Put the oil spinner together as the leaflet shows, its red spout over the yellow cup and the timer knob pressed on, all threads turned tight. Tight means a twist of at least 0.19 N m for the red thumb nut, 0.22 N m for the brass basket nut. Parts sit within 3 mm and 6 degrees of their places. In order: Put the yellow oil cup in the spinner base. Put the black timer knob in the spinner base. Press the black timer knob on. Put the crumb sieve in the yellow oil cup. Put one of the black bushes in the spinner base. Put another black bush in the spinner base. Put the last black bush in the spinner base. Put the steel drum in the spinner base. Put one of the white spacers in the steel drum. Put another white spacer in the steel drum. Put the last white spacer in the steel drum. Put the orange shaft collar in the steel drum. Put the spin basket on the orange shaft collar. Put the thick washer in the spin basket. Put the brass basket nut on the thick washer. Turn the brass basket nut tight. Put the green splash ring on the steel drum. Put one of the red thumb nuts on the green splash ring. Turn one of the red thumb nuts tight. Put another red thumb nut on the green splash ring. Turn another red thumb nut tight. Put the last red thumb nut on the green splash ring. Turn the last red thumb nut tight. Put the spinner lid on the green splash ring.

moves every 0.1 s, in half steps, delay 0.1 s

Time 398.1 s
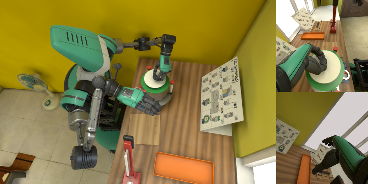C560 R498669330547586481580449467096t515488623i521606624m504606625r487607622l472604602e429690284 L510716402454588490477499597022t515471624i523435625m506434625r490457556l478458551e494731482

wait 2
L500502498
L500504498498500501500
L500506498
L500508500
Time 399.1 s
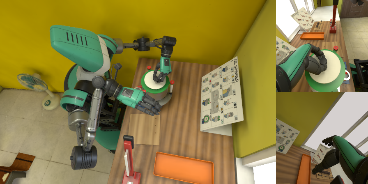C560 R498669330547586481580449467096t515488623i521606624m504606625r487607622l472604602e429690284 L510719401453588489477499597022t515472624i523435625m506434625r490457556l478458551e494733483

L500506502
hold
L499498504t501482495i500505498m500506497
hold
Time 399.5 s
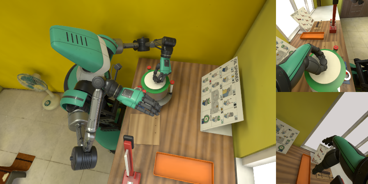C560 R498669330547586481580449467096t515488623i521606624m504606625r487607622l472604602e429690284 L510720401453588490477499597022t515473625i523436625m506435625r490457556l478458551e493733483

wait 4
Lt500489497i500503499m500504498
L501498504t500498500i500501500m500501500
Lt500501500i500499500m500499500
Lt500501500i500498500m500499500
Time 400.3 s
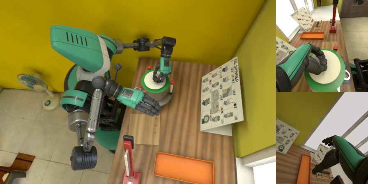C560 R498669330547586481580449467096t515488623i521606624m504606625r487607622l472604602e429690284 L510720401453588490477499597024t515474625i524435625m506434625r490457556l478458551e493733483

Lt500502500i500498500m500498500
L501498504t500502500i500497500m500497500
Lt500507499i500494500m500494500r500501502l500501502
Lt500505499r500501504l500501503
Lt500503500i500496501l501502506
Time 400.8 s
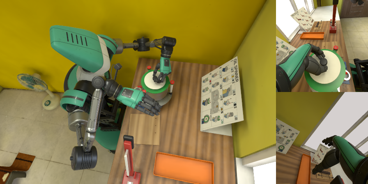C560 R498669330547586481580449467096t515488623i521606624m504606625r487607622l472604602e429690284 L510719401453588489477499597032t515477625i524431625m506430625r490458556l478458551e493733483

Lr500501506l500501504
Li500499500
Li500499500m500499501r500501505l500500502
L499496504r500500502
